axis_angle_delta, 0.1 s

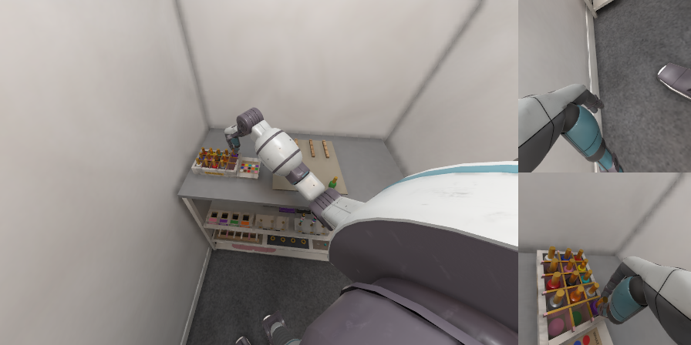R 755 -290 947, 3 1 -100, 99 10 3, 0, tips 22 45 153, 24 75 154, 9 56 79. L 78 366 272, -48 25 -84, -85 9 51, 119, tips 22 14 152, 30 -130 154, 6 -130 154. Base. Head -32 49. Camera 103 -41 1540, 56 -35 -75, -52 -85 0

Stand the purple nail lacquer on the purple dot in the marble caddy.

right position: 0.0 0.0 -1.0; rotation: -0.05 -0.94 -0.33 0.2; gripper: 0.0; thumb: 0.1 1.2 -0.4; index: 0.2 -1.2 -0.4; middle: 0.0 -0.1 0.1
left position: 0.0 0.0 0.0; index: 0.0 0.0 0.0; middle: 0.0 0.0 0.0
base: 0.0 0.0 0.0
head: 0.1 0.0
